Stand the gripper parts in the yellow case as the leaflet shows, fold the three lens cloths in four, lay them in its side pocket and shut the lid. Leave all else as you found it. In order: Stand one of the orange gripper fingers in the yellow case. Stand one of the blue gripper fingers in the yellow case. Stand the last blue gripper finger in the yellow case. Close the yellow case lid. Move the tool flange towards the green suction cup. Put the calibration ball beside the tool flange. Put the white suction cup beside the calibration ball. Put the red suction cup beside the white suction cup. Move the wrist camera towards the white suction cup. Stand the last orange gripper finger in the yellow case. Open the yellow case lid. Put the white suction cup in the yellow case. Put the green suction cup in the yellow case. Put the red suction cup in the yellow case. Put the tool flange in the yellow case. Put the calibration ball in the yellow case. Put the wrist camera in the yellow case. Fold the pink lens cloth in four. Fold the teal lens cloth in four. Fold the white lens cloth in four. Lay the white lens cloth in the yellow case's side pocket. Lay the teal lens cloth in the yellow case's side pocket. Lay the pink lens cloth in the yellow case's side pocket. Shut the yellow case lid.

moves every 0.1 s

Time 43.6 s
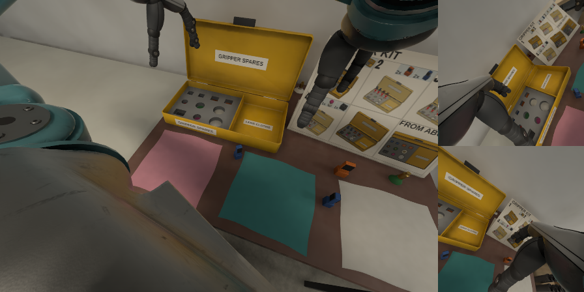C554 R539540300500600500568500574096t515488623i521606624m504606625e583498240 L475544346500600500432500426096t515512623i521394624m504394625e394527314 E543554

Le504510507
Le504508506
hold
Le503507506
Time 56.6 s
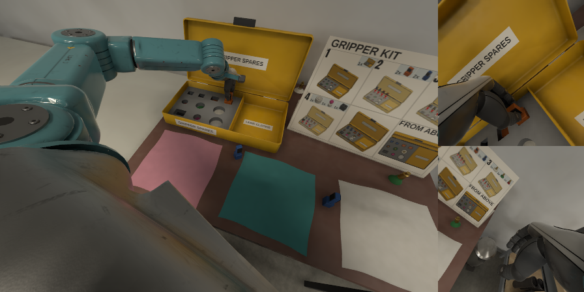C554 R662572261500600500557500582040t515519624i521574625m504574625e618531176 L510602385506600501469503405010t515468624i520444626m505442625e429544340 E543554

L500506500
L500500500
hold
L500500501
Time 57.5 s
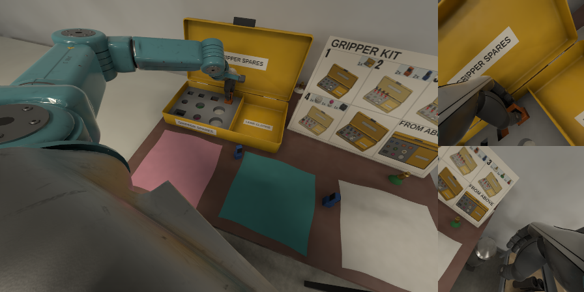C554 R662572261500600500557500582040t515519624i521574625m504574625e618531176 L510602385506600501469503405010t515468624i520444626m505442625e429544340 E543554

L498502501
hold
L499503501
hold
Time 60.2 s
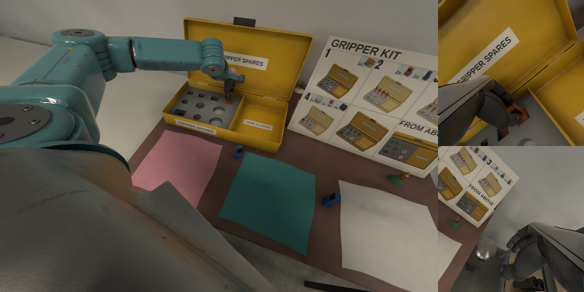C554 R662572261500600500557500582040t515519624i521574625m504574625e618531176 L510602385506600501469503405015t515471625i520441626m505440626e429544340 E543554

Lt500508499i500489499m500491499
Lt500509500i500488500m500490500
Lt500505500i500491500m500492500
hold
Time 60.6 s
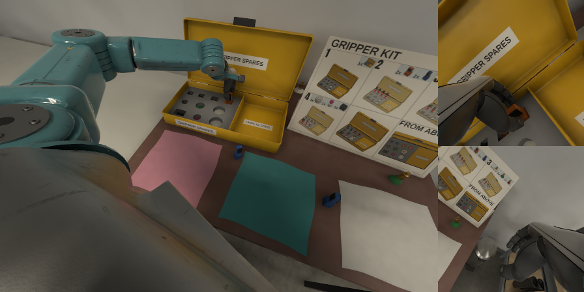C554 R662572261500600500557500582040t515519624i521574625m504574625e618531176 L510602385506600501469503405034t515479625i520429626m505429625e429544340 E543554

Li501499500
hold
Lm499499500
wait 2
L499490500500500502500m500499500
L499478500500501503500
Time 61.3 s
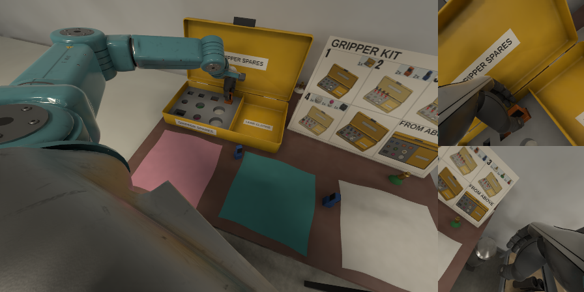C554 R662572261500600500557500582040t515519624i521574625m504574625e618531176 L510599385505600501468502405035t515478625i521429626m504428625e429543340 E543554

L500465498499502503500
L503458494499504504500
L511462482500508504500
L518473470500513502500
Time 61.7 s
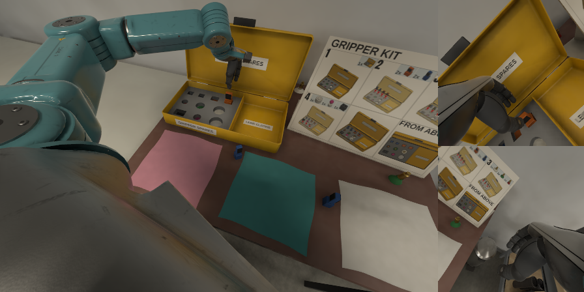C554 R662572261500600500557500582040t515519624i521574625m504574625e618531176 L512584379500600500460500408035t515478625i521429626m504428625e430539341 E543554

L523484463500516501500
L524492460499517501500e509495503
L525495459499517500500
L526495458500517500500
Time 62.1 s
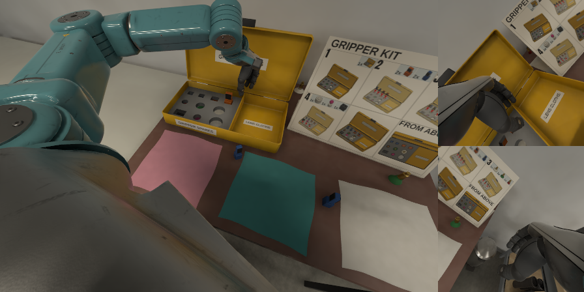C554 R662572261500600500557500582040t515519624i521574625m504574625e618531176 L523580362500600500438500421035t515478625i521429626m504428625e434537342 E543554

L526495458500517500500
L526495459499517500500
L525495459499518500500
L525495459499518500500e522496504
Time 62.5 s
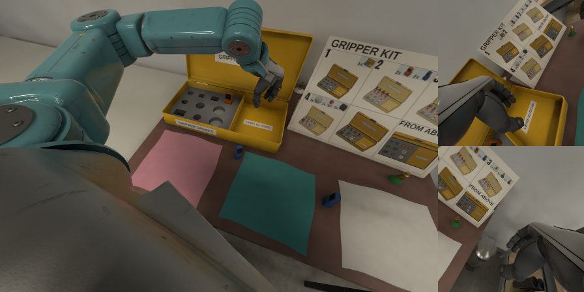C554 R662572261500600500557500582040t515519624i521574625m504574625e618531176 L534578345499600500420499440035t515478625i521429626m504428625e442538344 E543554

L525496459500517500500
L525496459500517500500
L525498459499517500500
L525501461499517500500
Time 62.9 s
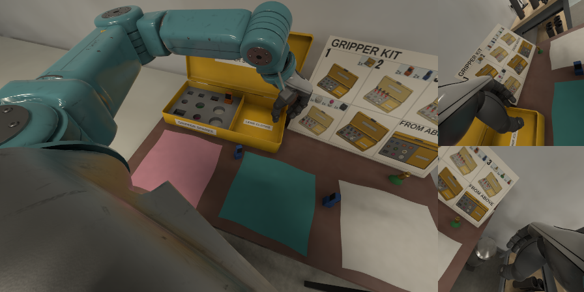C554 R662571261500600500557500582040t515519624i521574625m504574625e618531176 L545576327499600500408499462035t515478625i521429626m504428625e453536345 E543554

L525504463499517499500
L525507464499518499500e527502498
L524510465500518500500
L524511465500517500500
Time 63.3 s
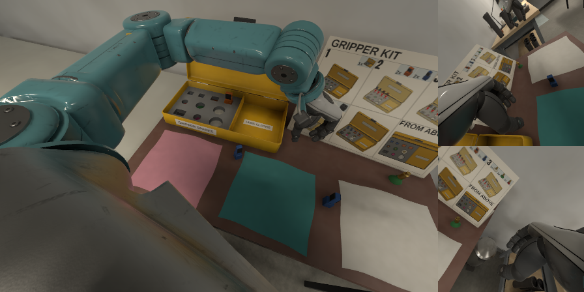C554 R662571261500600500557500582040t515519624i521574625m504574625e618531176 L555580312499600500401499487035t515478625i521429626m504428625e466538344 E543554

L524512466500517500500
L525512466499517499500
L524512466499518499500
L524512466500517500500
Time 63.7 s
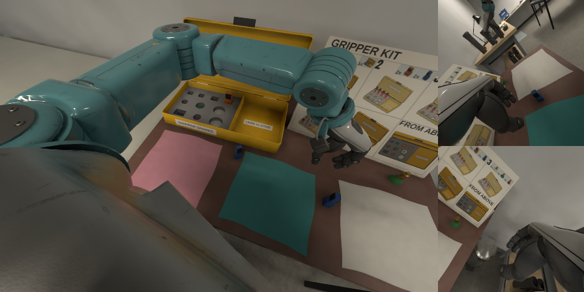C554 R662571261500600500557500582040t515519624i521574625m504574625e618531176 L566585297499600500401499513035t515478625i521429626m504428625e479542341 E543554

L522511469500516500500e529504488
L520510472500514499500e525503488
L515507479500511499500
L511505485500508500500
